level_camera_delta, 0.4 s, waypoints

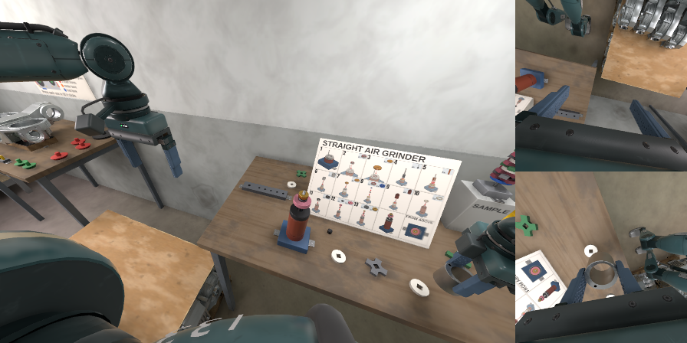R 438 409 159, 0 100 0, -51 -1 -86, 51. L -236 230 323, 0 100 0, -95 0 32, 110. Base. Camera 558, 0 61 80, 100 0 0

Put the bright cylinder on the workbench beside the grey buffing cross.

R500499500500500500490 L500500500 B500512500
